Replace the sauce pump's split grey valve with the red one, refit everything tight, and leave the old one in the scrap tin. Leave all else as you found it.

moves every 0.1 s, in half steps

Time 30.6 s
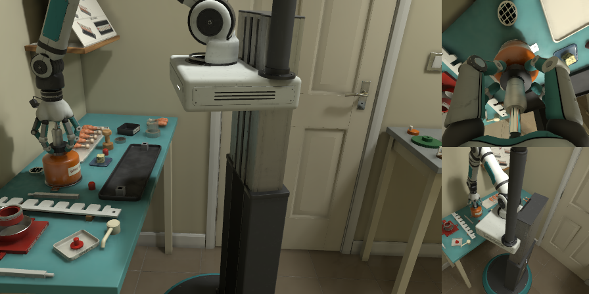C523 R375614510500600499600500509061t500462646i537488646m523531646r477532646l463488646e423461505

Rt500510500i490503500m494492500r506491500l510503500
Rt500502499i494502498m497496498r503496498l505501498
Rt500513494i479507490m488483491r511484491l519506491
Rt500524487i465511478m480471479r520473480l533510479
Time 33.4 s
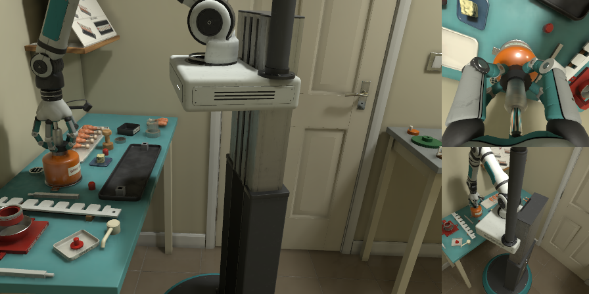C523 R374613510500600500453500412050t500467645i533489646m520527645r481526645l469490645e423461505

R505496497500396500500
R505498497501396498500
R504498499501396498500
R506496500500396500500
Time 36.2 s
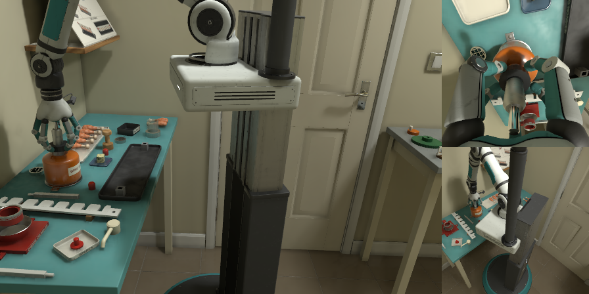C523 R375613510500600500530500405060t500462645i537488646m523531646r478531645l464489645e423461505

R502498501500602500500r499502500
R502498501500596500500t500499501m500501501r499501501l498499501
R502498501500562500500t500499501i501500500r499501501
R502498501500524500500t500499501m500501501r499501501
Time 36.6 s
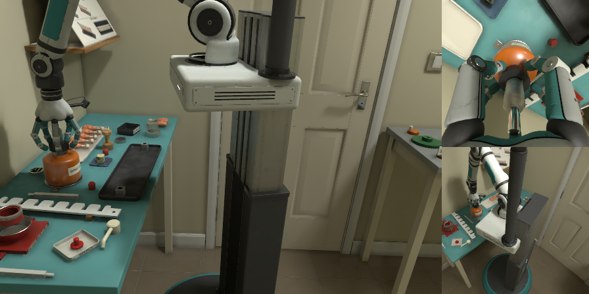C523 R375613510500600500475500403064t500460646i538488646m523532647r477532646l462488646e424461505

Rr499501501
Rt500499500l499500500
Rt500501500m499498499r500499500l501500500
Rt500505500i496501501m497495500r502496500l504501500
Rt500508500i493502501m495493500r505493500l508503500
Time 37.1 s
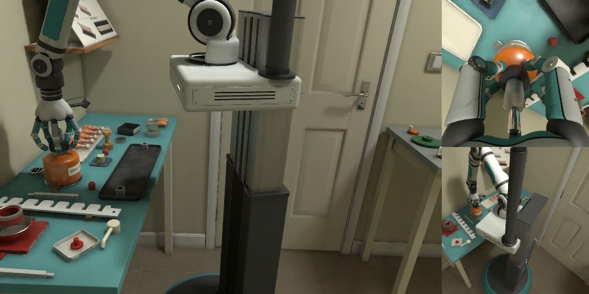C523 R375613510500600500474500403059t500463646i537488647m522530647r477531647l464488646e424461505

Rt500510500i490503500m494491500r506491500l510503500
Rt500499500i493502500m497496500r506492500l504501500
Rt500505498i494502497m496494497r504495497l506502497
Rt500517492i478507489m486481488r513481489l523507489
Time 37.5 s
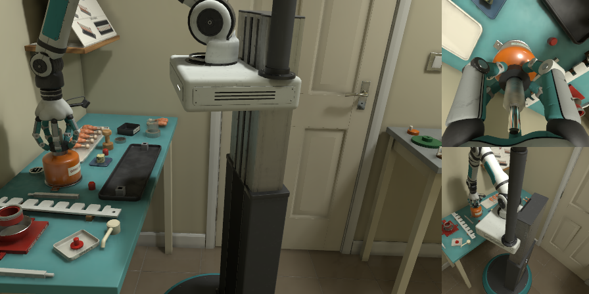C523 R375613509500600500474500403053t500464647i533489647m520527647r480527647l466489647e424461505

Rt500529486i465512478m478470478r521471478l536512479
R503498503500496500500t500532483i460513474m476466474r524467474l541514474
R502498501500462500500
R502496501500422500500i462513475m477466474l539513475
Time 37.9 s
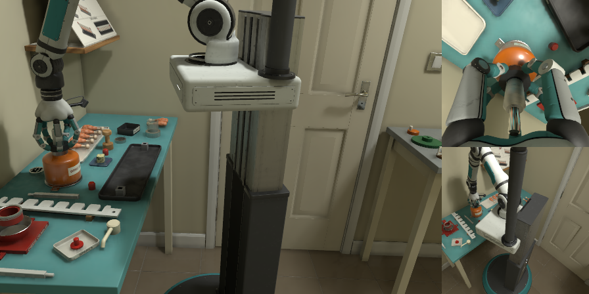C523 R375613510500600500494500400050t500466646i531489646m518527646r481527646l468490646e423461505

R502496501500402500500
R502496501500398500500
R502496501500398500500
R502496501500398500500
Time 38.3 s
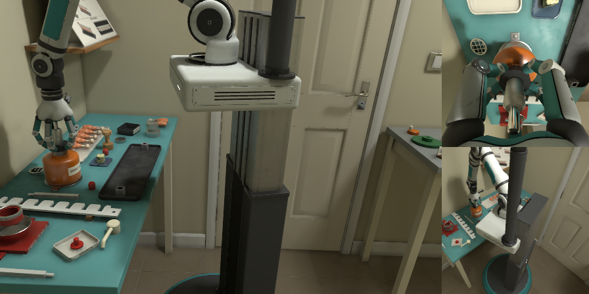C523 R375613510500600500565500424050t500466646i531489646m518527646r481527646l468490646e424461505

R502496501500398500500
R502496501500404500500
R502496501500438500500
R502498499500476500500
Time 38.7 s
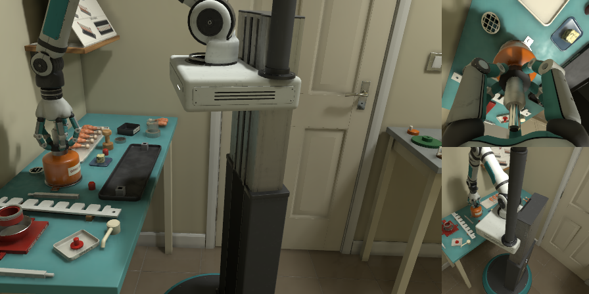C523 R375612510500600500596500470050t500466646i531489646m518527646r481527646l468490646e424460505

hold
hold
Rt500525488i468512482m481471481r519472481l533510481
Rt500510497i487505495m492488495r508488495l514504495
Rt500499500i500500501m500500501r500500501l500500501
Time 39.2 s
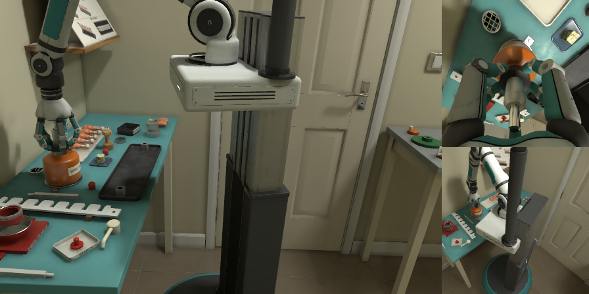C523 R375612510500600500596500471051t500466646i532489646m519527646r480526646l468490646e424460505

R502498501i500500499m500501500r500501500l499500500
Rt500500499i500500499
Rt500500499r500501499l500500499
Rt500498499i501500499m500501499r499502499l498499499
